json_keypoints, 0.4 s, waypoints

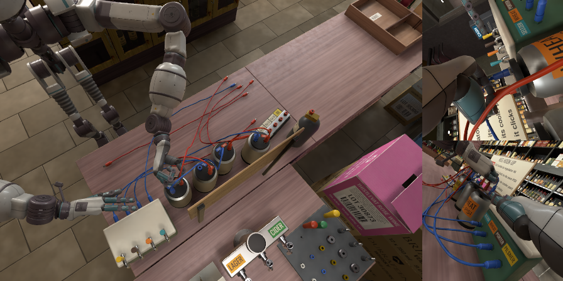R 867 -73 150, 28 38 -88, 49 73 47, 36, tips 73 128 92, 38 178 119, 6 190 126. L 956 207 264, 95 29 -13, -31 94 -15, 0, tips 24 -49 133, 28 -65 136, 9 -56 78. Base. Camera 1188 134 1184, -30 27 -91, 58 81 4
{"right": {"points": [833.0, -118.1, 256.0, 853.3, -92.9, 137.1, 880.4, -52.1, 163.4], "thumb": [72.6, 127.8, 91.7], "index": [37.5, 177.6, 119.3], "middle": [6.3, 189.8, 125.8]}, "left": {"points": [842.0, 172.3, 279.2, 952.6, 216.8, 262.1, 958.8, 198.0, 265.1], "thumb": [23.6, -48.8, 133.0], "index": [27.9, -65.1, 135.9], "middle": [9.0, -56.4, 78.2]}, "base": [0.0, 0.0, 0.000]}

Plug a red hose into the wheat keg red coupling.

{"right": {"points": [833.8, -117.7, 255.5, 854.0, -92.5, 136.7, 881.0, -51.8, 162.9], "thumb": [71.7, 128.4, 91.8]}, "left": {"points": [839.7, 172.2, 276.1, 950.3, 216.8, 259.1, 956.6, 197.9, 262.1], "thumb": [25.6, -59.8, 126.0], "index": [29.9, -54.1, 126.9], "middle": [9.0, -55.4, 81.2]}}
